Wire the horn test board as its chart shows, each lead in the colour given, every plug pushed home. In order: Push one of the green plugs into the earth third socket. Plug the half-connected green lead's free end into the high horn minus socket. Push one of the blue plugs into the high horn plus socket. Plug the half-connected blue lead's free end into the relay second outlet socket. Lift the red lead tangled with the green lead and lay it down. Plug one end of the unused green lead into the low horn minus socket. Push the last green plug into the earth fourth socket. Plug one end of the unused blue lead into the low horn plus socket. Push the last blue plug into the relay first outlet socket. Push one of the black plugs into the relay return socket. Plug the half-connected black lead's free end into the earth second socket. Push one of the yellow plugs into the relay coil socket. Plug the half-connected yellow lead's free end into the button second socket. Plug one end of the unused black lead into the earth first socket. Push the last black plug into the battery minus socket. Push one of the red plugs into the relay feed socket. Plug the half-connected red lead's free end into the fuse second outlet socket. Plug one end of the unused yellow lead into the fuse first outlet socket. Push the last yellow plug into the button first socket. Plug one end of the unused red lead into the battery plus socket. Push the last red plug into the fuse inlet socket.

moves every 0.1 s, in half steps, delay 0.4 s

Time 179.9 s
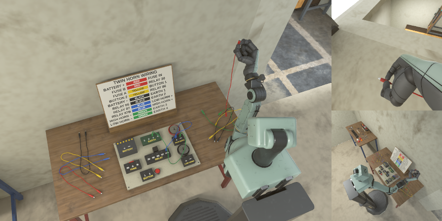C556 R593720497425459552560491580000t523543629i525566631m508554576r486551568e605830414

R447506575497492499500
R448512570497492499500
R455522561499492498500
R460530552500492500500
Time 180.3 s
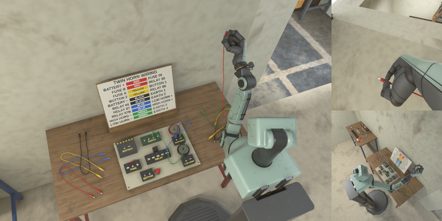C556 R580721514421460546554492584000t523543629i525566631m508554576r486551568e599825421

R464538543498492501500
R470544538498494501500
R473546534498494501500t500508497i502491495
R475546533497494499500t500509496i502490494
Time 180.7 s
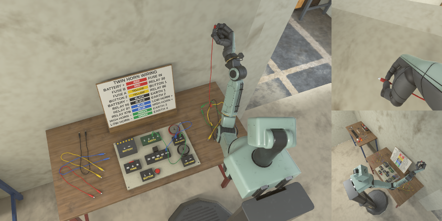C556 R569726528418461541547492588000t523543629i525566631m508554576r486551568e594822426

R482546530499494498500
R492546524499492498500t501508497i502491495
R503548519498492496500t501507497i502492495
R513548516498494496500
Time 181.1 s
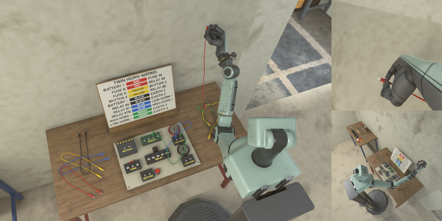C556 R563735536416461537543493590000t523543629i525566631m508554576r486551568e591823425

R523552513497494495500t500504498i501494496
R531556511496494493500i500495496
R539560514494492489500
R544564515494490488500t500504499
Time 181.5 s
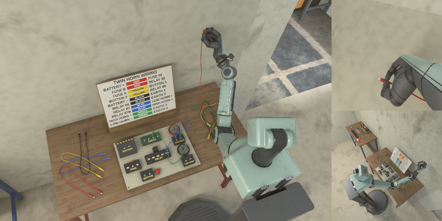C556 R562746540413463533538493592000t523543629i525566631m508554576r486551568e592823424

R548568514494490488500i501494497
R549570513495492487500
R549574513495492482500
R548578511494490480500t500505498i501494496
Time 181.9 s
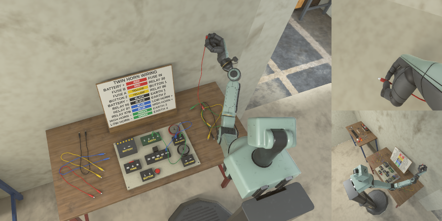C556 R570760543409470528531494595000t523543629i525566631m508554576r486551568e598823424

R546584510493490479500t500506497i501493495
R544588511493490477500t501507497i502492495
R543592509492490472500t501508497i502491495
R542592507494490471500t501509496i502490494
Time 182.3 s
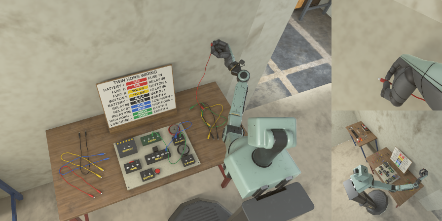C556 R581777545404482523524494597000t523543629i525566631m508554576r486551568e605820425

R536594504493490470500
R524596499493490470500
R510594493494490467500
R497594486495490464500
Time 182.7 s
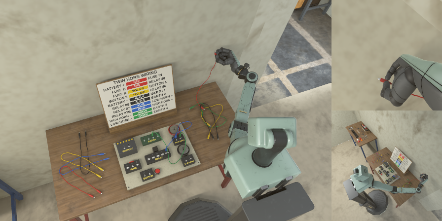C556 R590798547401501515515495599000t523543629i525566631m508554576r486551568e613813429

R484594479495490464500
R474594475497492463500
R470594473497490463500t500508496i502491494
R468594474497490463500t500507497i502492495
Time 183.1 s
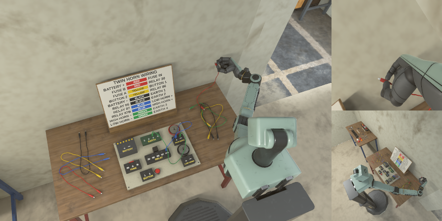C556 R593820545403525507506496600000t523543629i525566631m508554576r486551568e616808431

R465592475499490462500t500506498i501493496
R459590474500490462500t500505498i501494496
R452584473501488463500t500506497i501493495
R447582471501488463500t500505498i501494496
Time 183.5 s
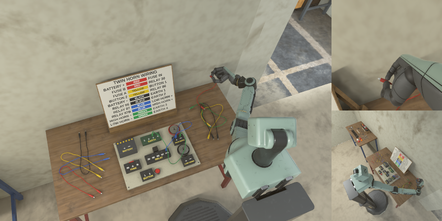C556 R587842539414550500498498600000t523543629i525566631m508554576r486551568e611814428

R443582473502490461500
R443582473503490462500t500504499i501495497
R444578475504490464500t500504498i501494496
R448574478504490469500
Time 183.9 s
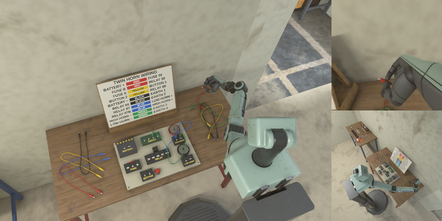C556 R578862533431572493489499599000t523543629i525566631m508554576r486551568e603822424

R456564480503492476500
R463556485502494483500i501495497
R470544491502496490500
R478538491
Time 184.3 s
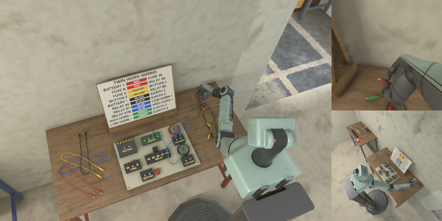C556 R567880527454588491481500598000t522543629i525566631m508554576r486551568e593829418

R482530496502500499500
R485524497
R489516497
R492514497
